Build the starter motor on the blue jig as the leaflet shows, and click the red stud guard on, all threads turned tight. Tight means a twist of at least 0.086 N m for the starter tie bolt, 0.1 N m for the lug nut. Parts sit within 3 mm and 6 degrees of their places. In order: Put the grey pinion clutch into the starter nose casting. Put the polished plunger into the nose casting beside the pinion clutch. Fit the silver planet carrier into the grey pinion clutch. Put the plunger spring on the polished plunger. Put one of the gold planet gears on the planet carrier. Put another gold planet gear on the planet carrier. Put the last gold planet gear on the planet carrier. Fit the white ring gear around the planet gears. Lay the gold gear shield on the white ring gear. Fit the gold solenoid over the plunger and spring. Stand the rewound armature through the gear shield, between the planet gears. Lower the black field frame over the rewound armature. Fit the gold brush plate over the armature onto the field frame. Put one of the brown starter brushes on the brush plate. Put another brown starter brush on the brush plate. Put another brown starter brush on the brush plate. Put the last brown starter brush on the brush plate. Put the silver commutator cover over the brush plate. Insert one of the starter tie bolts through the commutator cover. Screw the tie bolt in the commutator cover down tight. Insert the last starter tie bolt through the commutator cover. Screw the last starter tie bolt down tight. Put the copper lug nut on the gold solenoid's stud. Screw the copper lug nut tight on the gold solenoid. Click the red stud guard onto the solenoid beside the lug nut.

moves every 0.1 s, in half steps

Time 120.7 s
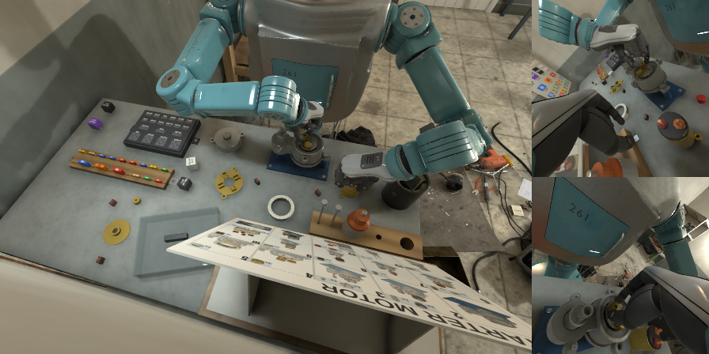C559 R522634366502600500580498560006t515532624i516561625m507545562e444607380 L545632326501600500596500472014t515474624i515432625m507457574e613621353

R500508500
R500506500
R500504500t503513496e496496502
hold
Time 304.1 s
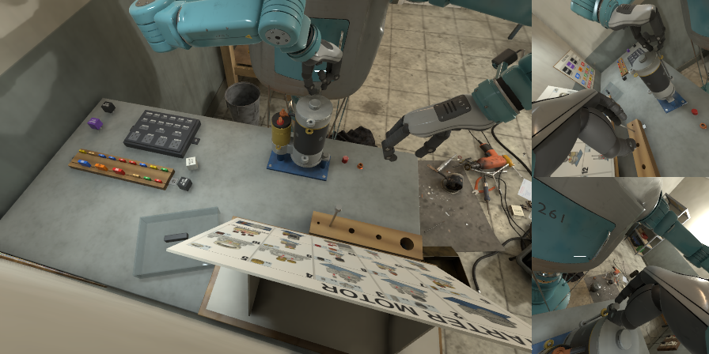C559 R527602375502600501589498546007t515531624i515563626m507544574e444569389 L563599325500600500600500498036t515479624i524428625m506428625e637562371

hold
hold
R500500500498502501500t500502500i501495499
R500500500498504501500t500504500i501493500
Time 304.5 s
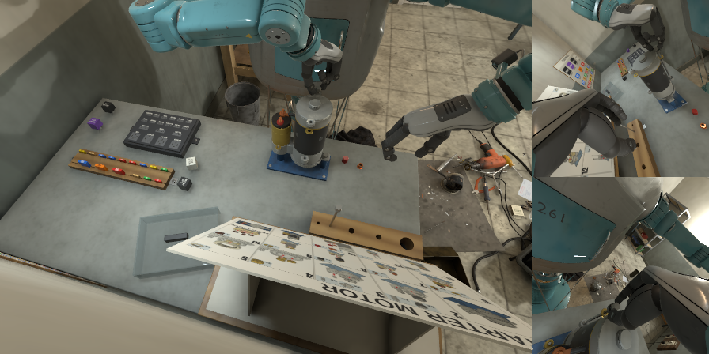C559 R527602375502600501589498545005t515532624i516560626m507544574e443569389 L563599325500600500600500498036t515479624i524428625m506428625e637562371

R500500500500510500500t500504500
R500500500500522500500t500504500i500500499
R499502498500546500500t499500500i501497499
R497502499500570500500t500504499i501492498m500500499e454472523
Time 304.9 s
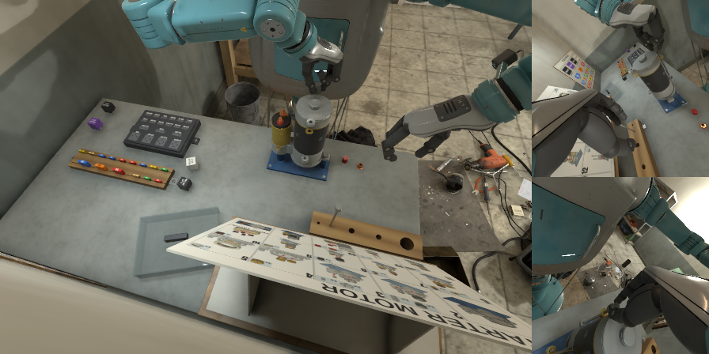C559 R527602375501600500597498523002t515534624i516559626m507544574e440568391 L563599325500600500600500498036t515479624i524428625m506428625e637562371

R498500501500586500500t501507498i502488497m500500497
R498500501500594500500t502510497i502486496
R498500501500596500500m500500497
R498500501500596500500m500500497e498462505
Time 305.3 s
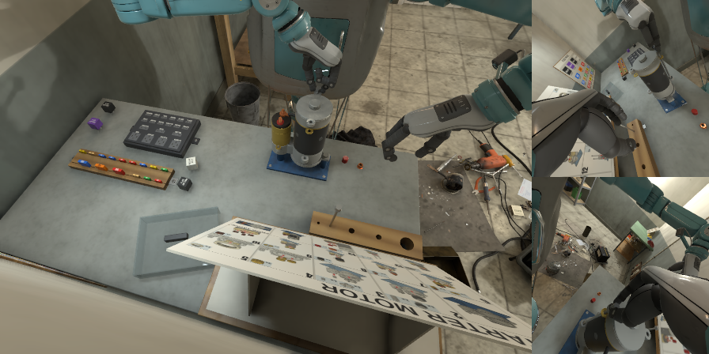C559 R527602375501600499591499458000t515536624i516558626m507544571e433559396 L563599325500600500600500498036t515479624i524428625m506428625e637562371

R498502501500598500500m500500497
R498502501500604500500m500500497
R498500501500608500500m500500497
R500500500498610501500
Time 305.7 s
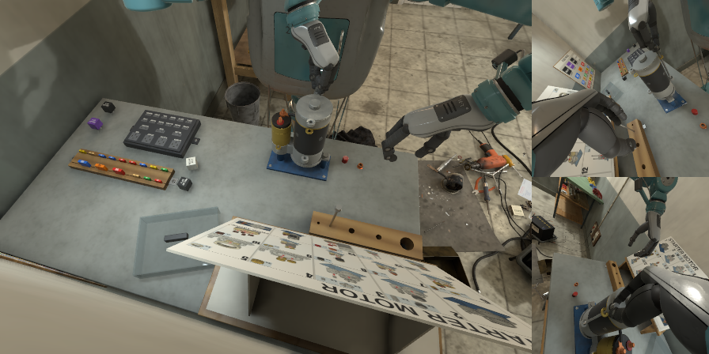C559 R527602375501600499539499408000t515536624i516558626m507544567e441552392 L563599325500600500600500498036t515479624i524428625m506428625e637562371

R501500502499610503500m500500497e608462470
R501500502499600503500e606452484
R499500503499578503500t501507498i501491497e586440501
R499500503499524503500t501502499i500498499m500500501e530454510
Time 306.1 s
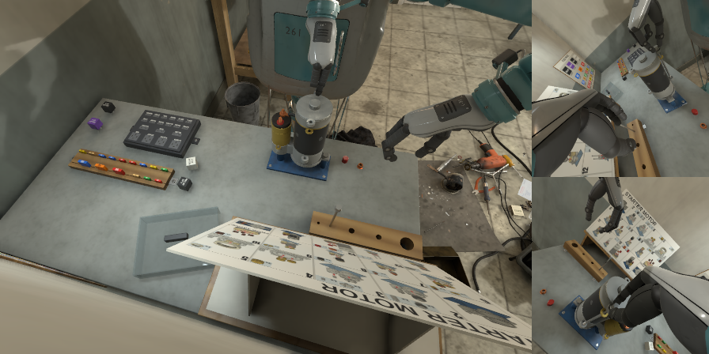C559 R527602375500600498479498402001t515535624i516558626m507544565e460542389 L563599325500600500600500498036t515479624i524428625m506428625e637562371

R499500503500470500500t500499500i500501500m500500502
R498500501500426500500i500501500
R498502501500404500500t500498500i500501500
R498502501500394500500t500497500i500502500e399532526
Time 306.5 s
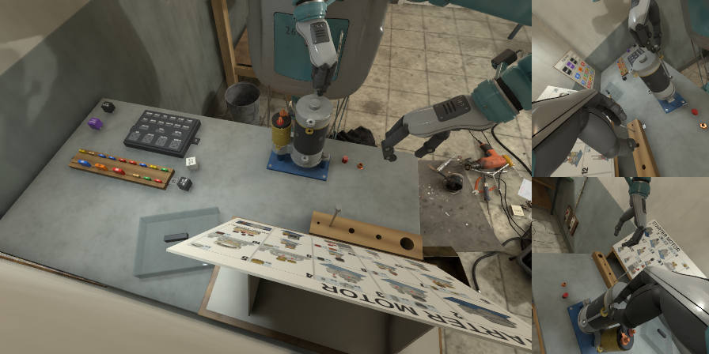C559 R527602375501600498532498405004t515533624i516560627m507544566e449543392 L563599325500600500600500498036t515479624i524428625m506428625e637562371

R498502501500394500500t500494500i499506499m500500502
R500500500500400500500t500496500m500499503
R500500500502404499500t500499500m500499505
R501500497500406500500i500501499m499500505
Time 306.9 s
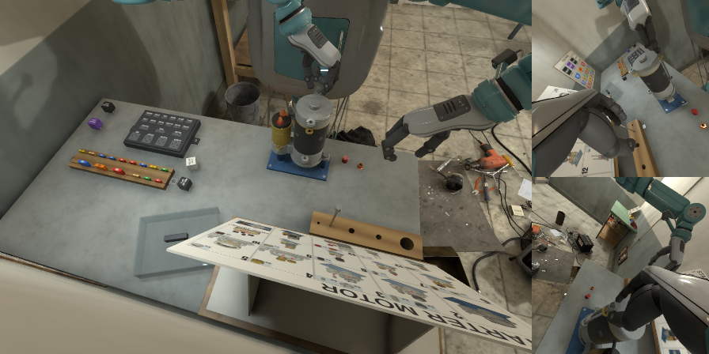C559 R527602375501600500581499442010t515529624i515565626m507543570e434550397 L563599325500600500600500498036t515479624i524428625m506428625e637562371

R500500496499408498500i500499500m499499503
R499500498500404500500m500500502e514576479
R500500500500398500500m500500502
R500500500500404500500
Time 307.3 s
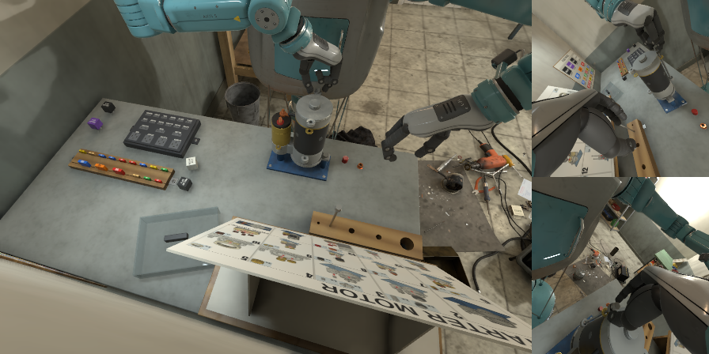C559 R527602375501600501600499506009t515530624i515565626m506543573e436564393 L563599325500600500600500498036t515479624i524428625m506428625e637562371

R502500499499420498500t501505499i501495499m500501500
R501500502499446498500t500501500i500498500m500501500
Rt500503499i500496499
R500500500498494501500t500498500i499501500m500500501
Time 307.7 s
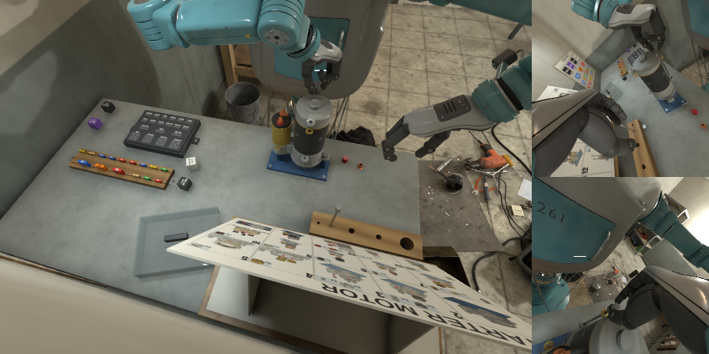C559 R527602375502600501589497545004t515533624i516561625m506544574e443569390 L563599325500600500600500498036t515479624i524428625m506428625e637562371

hold
Rt500498501
Rt500501501i500499501
R500500500500502500500t500504500i500496500
R500500500500504500500t500505500i500495500
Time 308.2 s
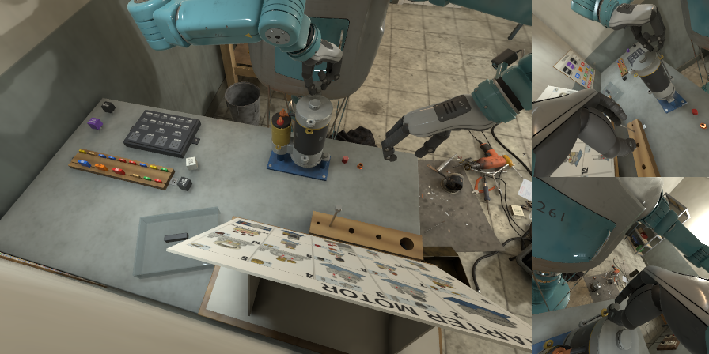C559 R527602375502600501589498545005t515532624i515561626m506544575e443568390 L563599325500600500600500498036t515479624i524428625m506428625e637562371

R500500500500510500500t500505500i501494500
R498500501501520502500t500504500i500499500
R497500499501546502500t500503499i500496499m500500499
R497502499500570500500t501506498i501492497m500500497
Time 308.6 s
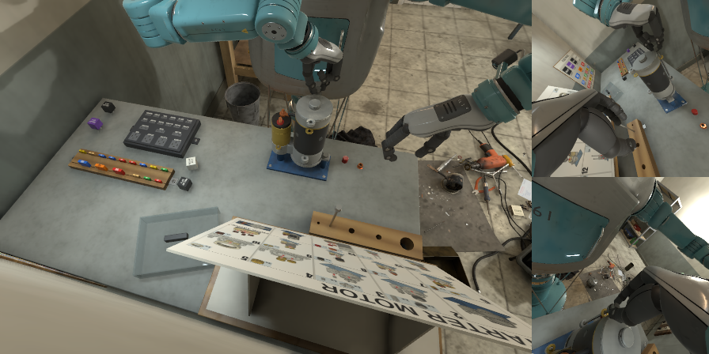C559 R527602375501600501596499529001t515535625i516559626m506544574e440567391 L563599325500600500600500498036t515479624i524428625m506428625e637562371

R498502501500586500500t502509497i502488496e451458527
R498500501500594500500m500500497
R500500500500596500500i502489496m500500497
R498500501499594498500m500500497e500456509
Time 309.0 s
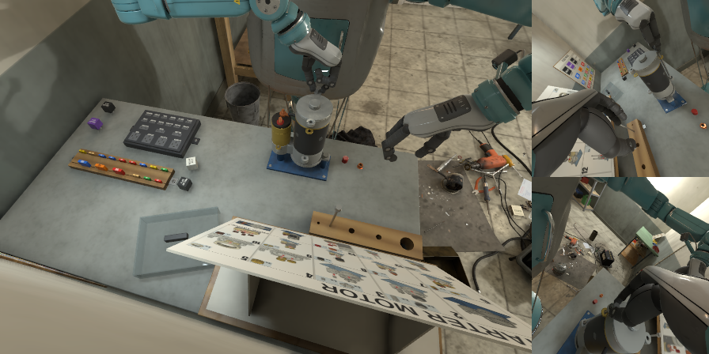C559 R527602375501600500594499466000t515536624i516558626m506544571e433557396 L563599325500600500600500498036t515479624i524428625m506428625e637562371

R498500501500594500500m500500497
R498500501500600500500m500500497
R500500500498606501500
R500500500498610501500m500500497
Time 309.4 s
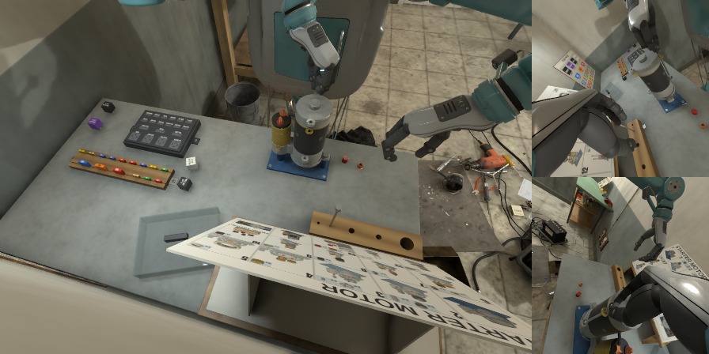C559 R527602375501600500558499418000t515536624i516559626m507544567e440549393 L563599325500600500600500498036t515479624i524428625m506428625e637562371

R500500500498610501500
R500500500498602501500m500500497e604470479
R501500502498582501500t501506498i501492498e588466492
R501500502500530500500t500502499i500498499m500500501
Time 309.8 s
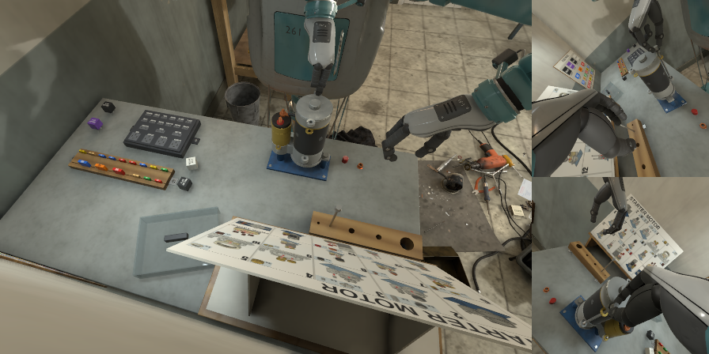C559 R527602375500600498482498402000t515536624i516558625m507544564e460543389 L563599325500600500600500498036t515479624i524428625m506428625e637562371

R498500501500474500500t501500500i500501500
R498500501500428500500t500499500i500501500
R498500501500404500500t500498500i500502500e403522520
R500500500500394500500t500497500i500502500
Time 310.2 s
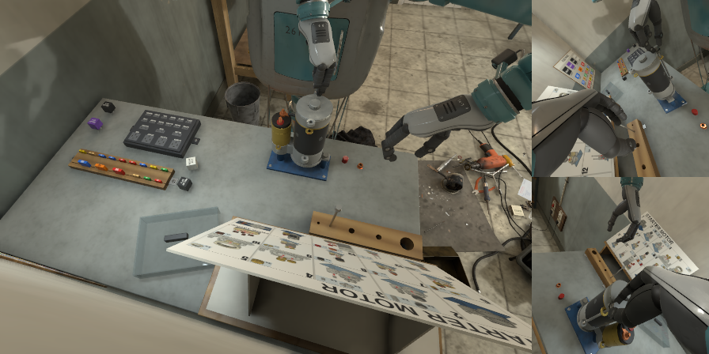C559 R527602375500600498521498402003t516534624i516561626m507544566e449545391 L563599325500600500600500498036t515479624i524428625m506428625e637562371

R500500500502394499500t500497500i500503500
R498500501500398500500i500503500
R497500499500400500500
R499500498500404500500t500499500i500501500m500500502
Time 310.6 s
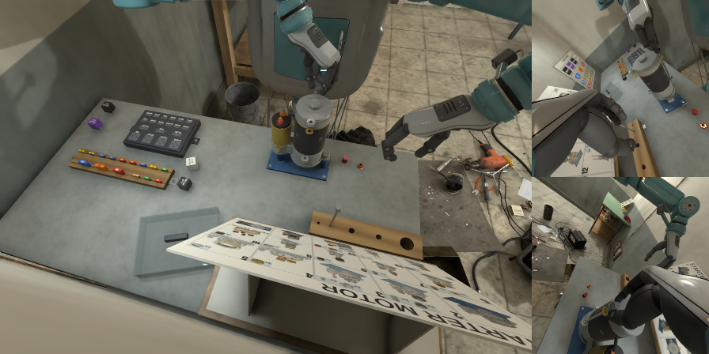C559 R527602375500600499581499441007t516532624i516564626m507544566e434553396 L563599325500600500600500498036t515479624i524428625m506428625e637562371

R501500497499406498500t499498500i499500500
R501500497499404498500m500500502e512572483
R499500498500398500500m500500502
R500500500500404500500t500501500i500498500m499499507
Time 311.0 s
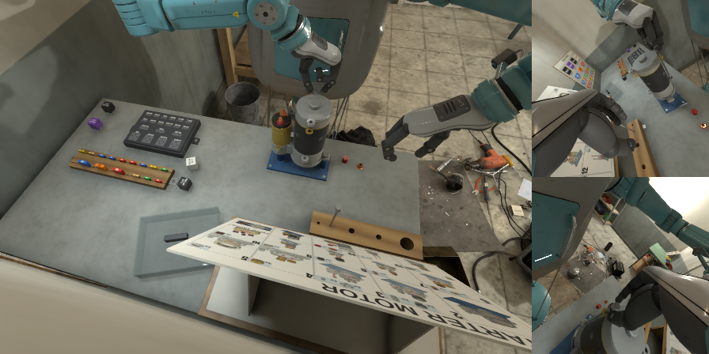C559 R527602375501600500600499506009t515530624i515564626m507544568e436565393 L563599325500600500600500498036t515479624i524428625m506428625e637562371

R503498501500420500500
R501500502500446500500m500499503
R500500500500474500500m500501501
hold
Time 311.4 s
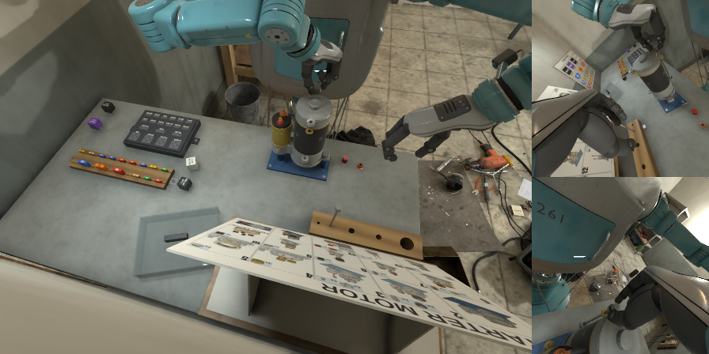C559 R527601375502600501589498545007t515531624i515563626m506543573e443569389 L563599325500600500600500498036t515479624i524428625m506428625e637562371

hold
hold
R500502500498502501500t500504500i501494500
R500502500498504501500
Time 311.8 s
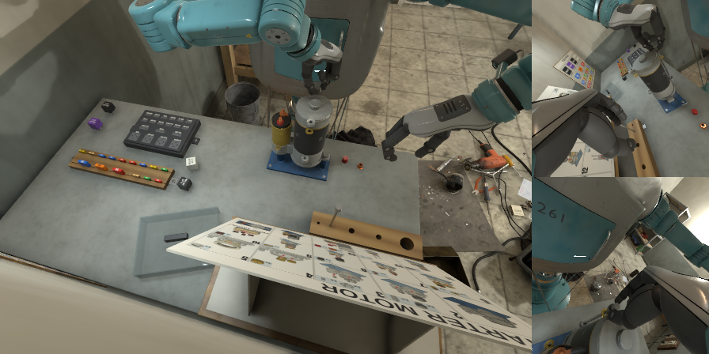C559 R527602375502600501589498545006t515532624i516562626m506544574e443569389 L563599325500600500600500498036t515479624i524428625m506428625e637562371

R500500500500510500500t500504500i501493500
R499500498500522500500t500504500i500498499
R497500499500546500500t500501500i500496499
R497500499500570500500t500505498i501492497m500500499e452472524
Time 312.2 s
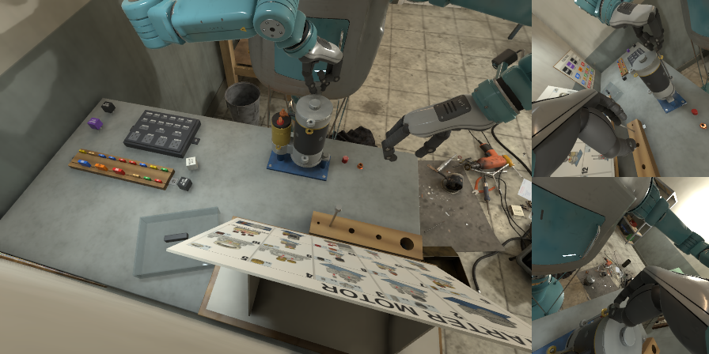C559 R527602375501600501597499523001t515535625i516559626m506544574e440568391 L563599325500600500600500498036t515479624i524428625m506428625e637562371

R498500501500586500500t501508497i502487496m500500497
R498500501500594500500t501509497i502486495
R498500501500596500500m500500497
R497500499500596500500m500500497e498462505
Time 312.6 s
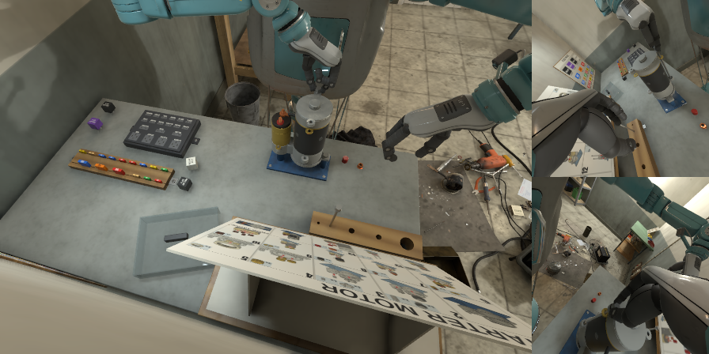C559 R527602375501600500591499458000t515536624i516558626m506544571e433559396 L563599325500600500600500498036t515479624i524428625m506428625e637562371

R497500499500598500500m500500497
R498500501498604501500m500500497
R498500501498610501500
R498500501498612501500i502487496m500500497
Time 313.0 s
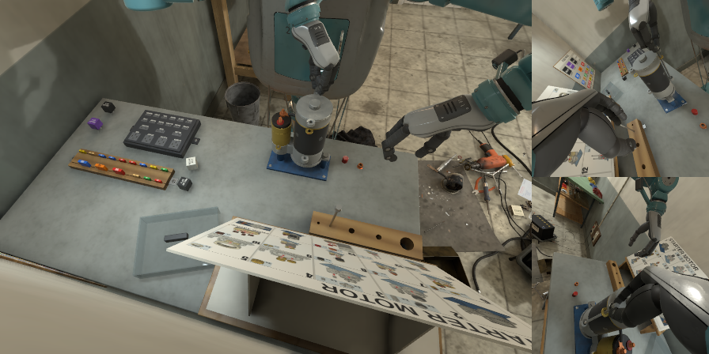C559 R527602375501600499548499412000t515536624i516558626m506544568e441552392 L563599325500600500600500498036t515479624i524428625m506428625e637562371

R498500501498610501500e605464472
R498500501498600501500e605456485
R496500502499578503500t501506498i501491497m500500498e581440501
R496500502499524503500t500502499i500498499m500500501
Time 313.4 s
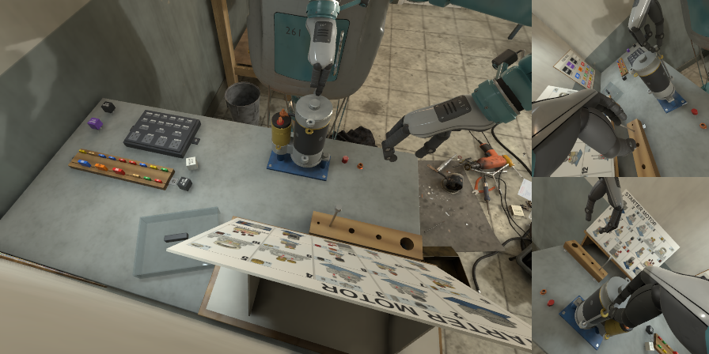C559 R527602375500600498479498402001t515535624i516557626m506544565e460542389 L563599325500600500600500498036t515479624i524428625m506428625e637562371

R496500502501470502500t500500499i500501500e471488510
R496500502502426499500t500499500i500502500
R496502502500404500500t500498500i500502500e404526519
R499502503500394500500t500498500i500502499
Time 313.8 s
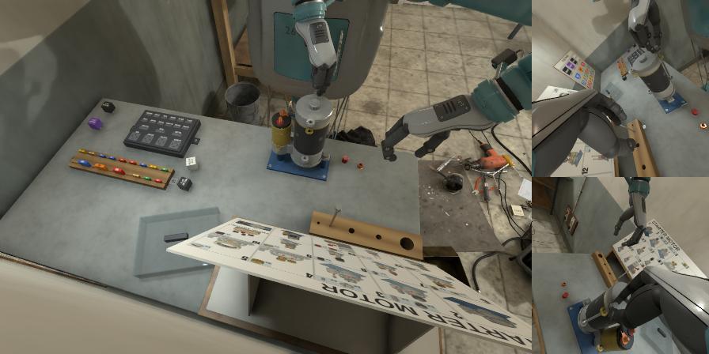C559 R527602375501600498522498403003t515534624i516560626m506544567e448543392 L563599325500600500600500498036t515479624i524428625m506428625e637562371

R501502502500394500500t500495500i499506499m500500501
R500500500500398500500t500497500m500499503
R499498498500404500500m500499505
R499498498500408500500i500500501m500499505
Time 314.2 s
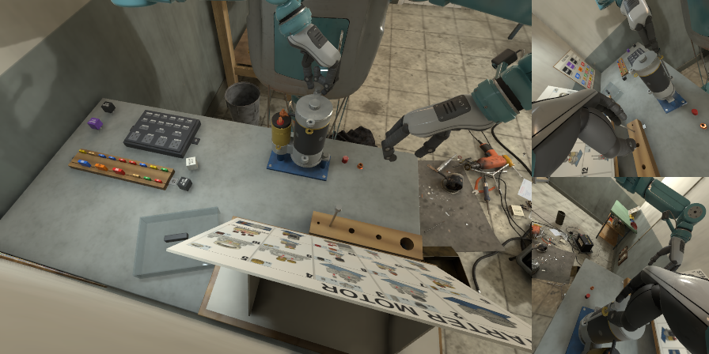C559 R527602375501600500586499449009t515530624i515566625m506543571e434551396 L563599325500600500600500498036t515479624i524428625m506428625e637562371

R499500498499408498500i500498500
R501500497499404498500t500500501m500500502e509574482
R499502498500398500500m500501502
R500502500500402500500i500498500
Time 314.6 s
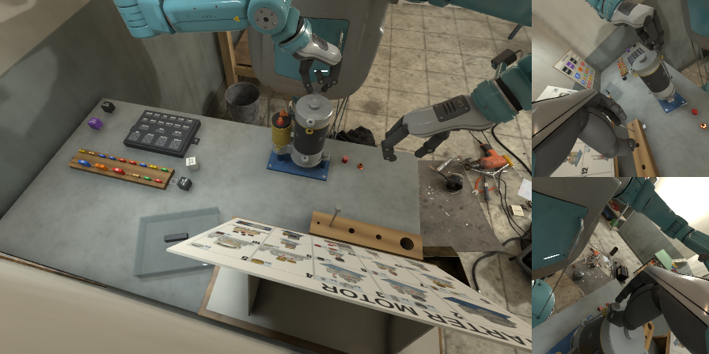C559 R527602375502600501599498515009t515530625i515564625m506544574e435564393 L563599325500600500600500498036t515479624i524428625m506428625e637562371

R502498499500420500500t501505499i501494499m500500499
R501500502500448500500t500501500i500499500m500500501
R501500502500476500500
Rm500500501
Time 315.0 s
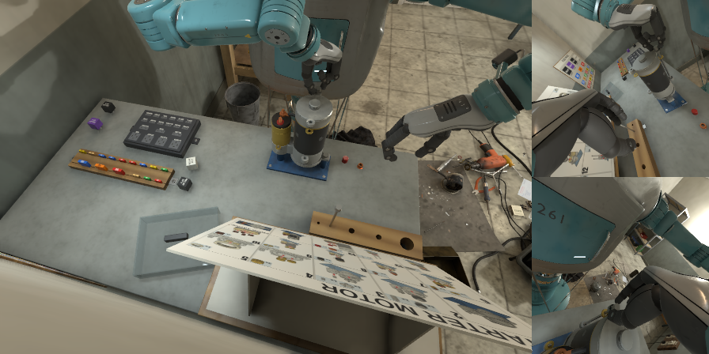C559 R527602375502600502589497545006t515531625i515562625m507544575e443569389 L563599325500600500600500498036t515479624i524428625m506428625e637562371

hold
R500500500498500501500
Rt500504500i500498500
R499502498500502500500t500506500i501496500
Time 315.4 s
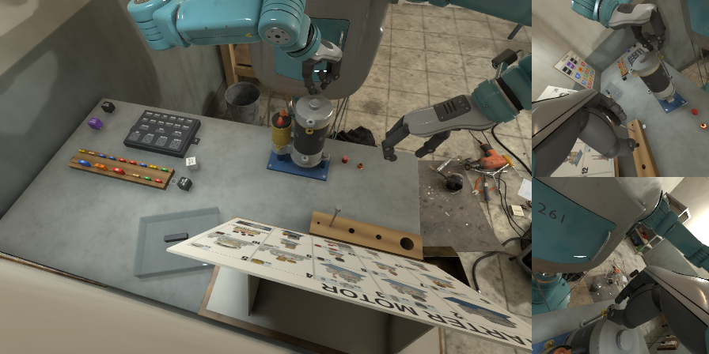C559 R527602375502600501589498545005t515533625i515562625m507544575e443569389 L563599325500600500600500498036t515479624i524428625m506428625e637562371

R499502498500506500500t500506500i501495500
R500500500500512500500t500506500i501495500
R500500500500520500500t500503499i500498499
R498500501500544500500t500506498i500495498m500500498
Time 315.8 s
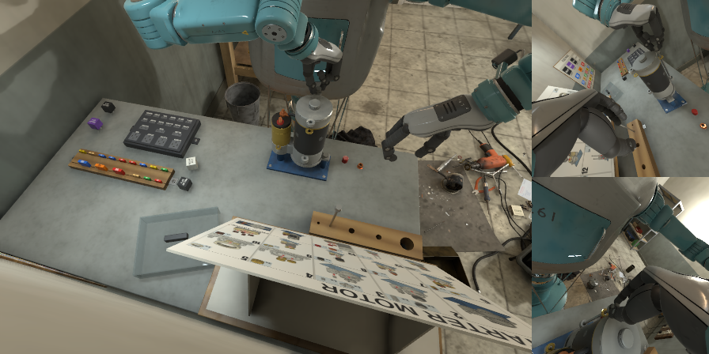C559 R527602375502600501594498534001t515536625i516560626m507544574e441568390 L563599325500600500600500498036t515479624i524428625m506428625e637562371

R498502501500570500500t501510496i501491496m500500497e452470524
R498500501500586500500t502511496i502490497m500500497
R500500500500592500500m500500497
R500500500500594500500t502509497m500500497
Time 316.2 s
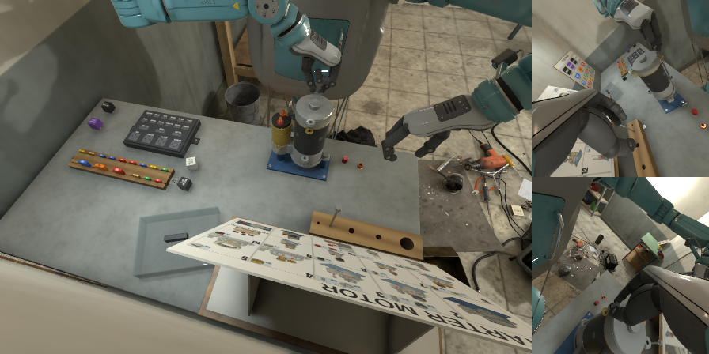C559 R527602375501600500597499474000t515537624i517559625m507544571e433560395 L563599325500600500600500498036t515479624i524428625m506428625e637562371

R500500500500594500500m500500497e501458506
R500500500500596500500m500500497
R500500500500600500500
R500500500500606500500m500500497
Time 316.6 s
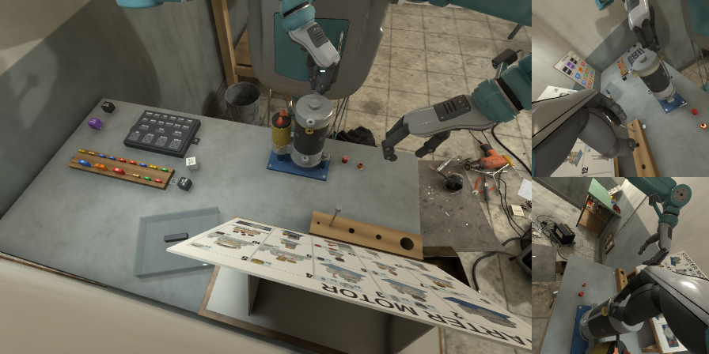C559 R527602375500600499558499419000t516538624i517560626m507544567e437552394 L563599325500600500600500498036t515479624i524428625m506428625e637562371

R500500500499610498500
R500500500499610498500m500500497
R500500500500602500500e605468481
R500500500501582502500t501507498i500493498e588454496
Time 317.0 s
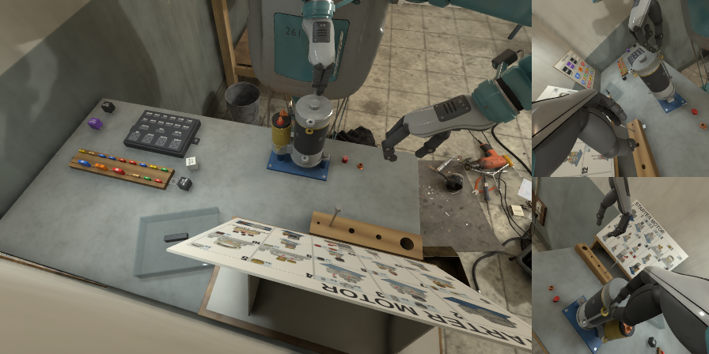C559 R527602375500600499488499401000t515537624i517559625m507544564e456545389 L563599325500600500600500498036t515479624i524428625m506428625e637562370

R497500499500530500500t500503499i500498499m500500501
R497500499500474500500t501500500i500501500e473488509
R496500500500428500500t500499500i500502500
R498500501500404500500t500499500i500502500
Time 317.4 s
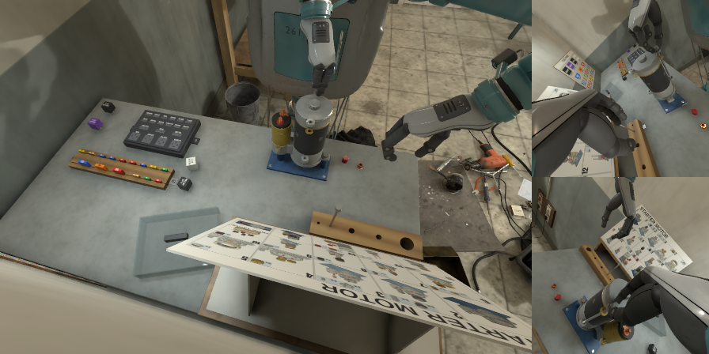C559 R527602375500600499511499401002t516535625i516561625m507544565e455541391 L563599325500600500600500498036t515479624i524428625m506428625e637562371

R500500500500394500500t499498500i500503500e394534525
R500500500502394499500t499497500i500504500
R500500500501398497500
R500500500499404498500
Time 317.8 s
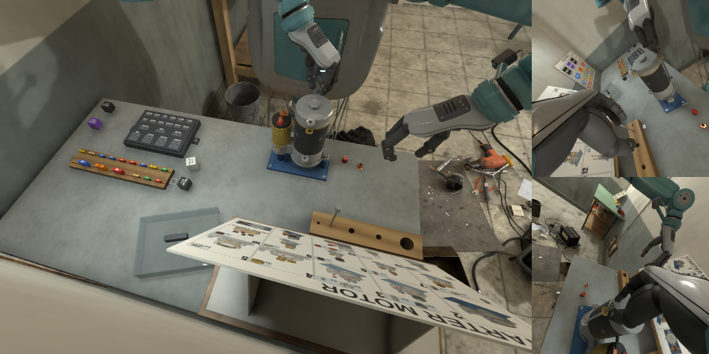C559 R527602375501600500575499434007t515532625i516565625m507544565e436549396 L563599325500600500600500498036t515479624i524428625m506428625e637562371

R499500498499406498500t500498500i499499500m500500504
R499500498500408500500i499499500m500500506
R501498497500406500500t500498500m500500506e509572482
R499500498500398500500m499500505
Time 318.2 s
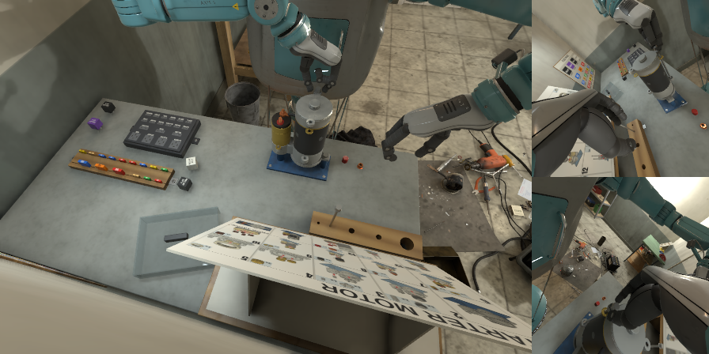C559 R527602375501600500600499494008t515530625i516564626m507544571e433560395 L563599325500600500600500498036t515479624i524428625m506428625e637562371

R500502500499402498500t500501500i500498500m499500502
R500500500499418498500t500501500m500500502
R501500502500444500500
R501500502500472500500
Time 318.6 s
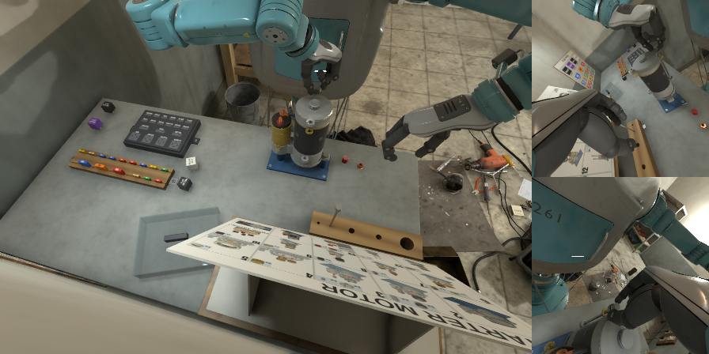C559 R527602375502600501591498542007t515531625i516563626m506544574e442569390 L563599325500600500600500498036t515479624i524428625m506428625e637562371

hold
hold
R501500497t500503500i500498500
R503500496498504501500t500506500i500495500
R501500497498512501500
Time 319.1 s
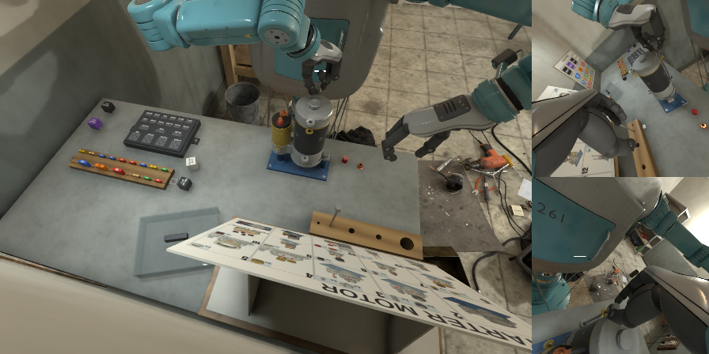C559 R527602375502600501590498544003t515533625i516561626m507544574e443569389 L563599325500600500600500498036t515479624i524428625m506428625e637562371

R500500500500522500500t500506500i501494500
R498500501500546500500t500503499i501497499e466482517
R500502500500570500500t500506497i501493497m500500499
R498502501500586500500t501510496i501489496m500500497
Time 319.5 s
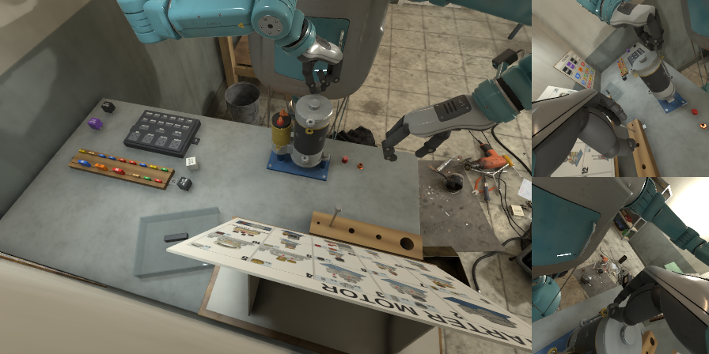C559 R527602375501600500597499522001t515536625i516559626m507544574e437565392 L563599325500600500600500498036t515479624i524428625m506428625e637562371

R498500501500592500500
R500500500500594500500t502510497m500500497
R500500500500594500500i502489496m500500497
R500500500500596500500m500500497
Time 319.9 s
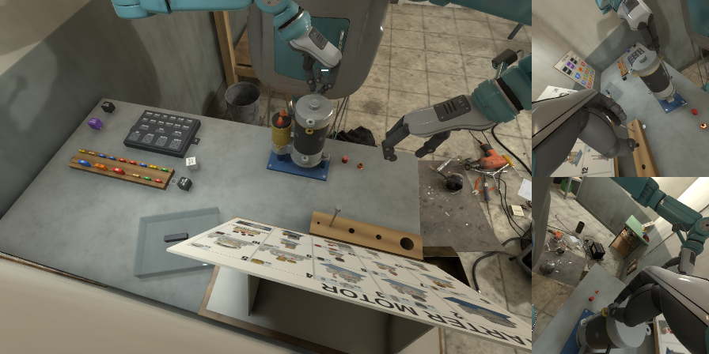C559 R527602375501600499587499451000t515536624i516558626m507544570e433555396 L563599325500600500600500498036t515479624i524428625m506428625e637562371

R500500500500600500500m500500497
R500500500499606498500
R500500500499610498500t502510497m500500497
R500500500500610500500
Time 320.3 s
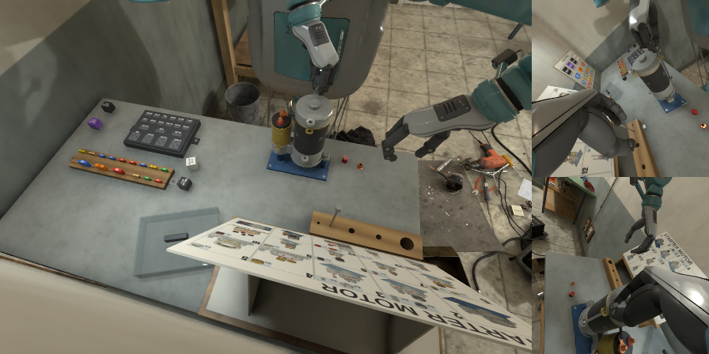C559 R527602375501600499541498409000t515536624i516558625m507544567e446547392 L563599325500600500600500498036t515479624i524428625m506428625e637562371

R500500500500602500500m500500497e606472480
R500500500500582500500t502508498i501493498e586468492
R500500500500530500500t501503499i500498499m500500501
R498500501500474500500t501500500i500501500
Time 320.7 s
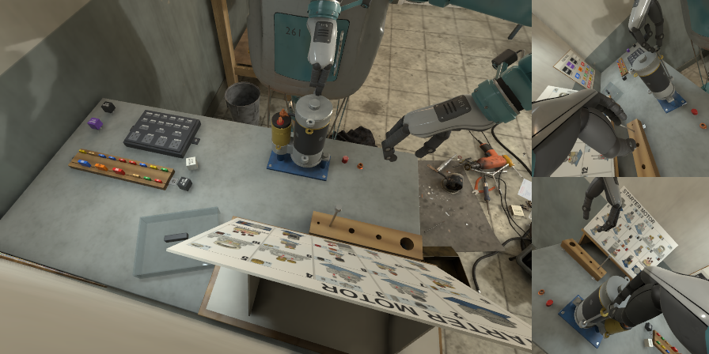C559 R527602375500600498479498402000t515536624i516558625m507544564e461542389 L563599325500600500600500498036t515479624i524428625m506428625e637562370

R498500501500428500500t501499500i500502500
R500500500500404500500t500498500i500502500e402524518
R500500500500396500500t500498500i500502500
R498500501500394500500t499496500i499503500
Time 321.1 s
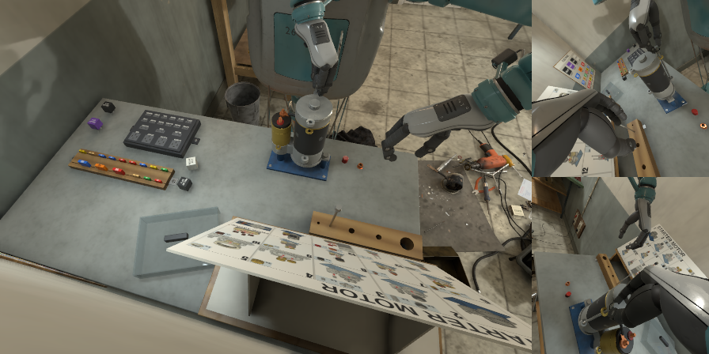C559 R527602375500600499539499408004t515533625i516561625m507544566e444547392 L563599325500600500600500498036t515479624i524428625m506428625e637562371

R498500501500396500500i500503500
R499500498501400497500t500498500i500502500
R499500498501404497500i500501500m500500502
R499500498499406498500m500499505
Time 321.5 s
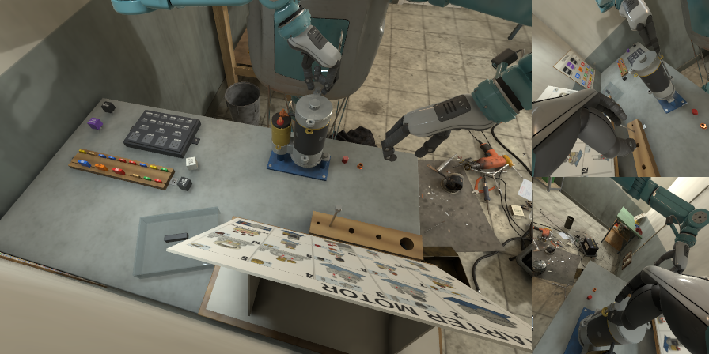C559 R527602375501600500586499449008t515530625i516564625m507544566e432556396 L563599325500600500600500498036t515479624i524428625m506428625e637562371

R501500497500404500500t500499500e518562482
R501500497500398500500m499500505
R500500500500404500500t500501500i499498500m499501503
R501500502499420498500t500501500m500500502
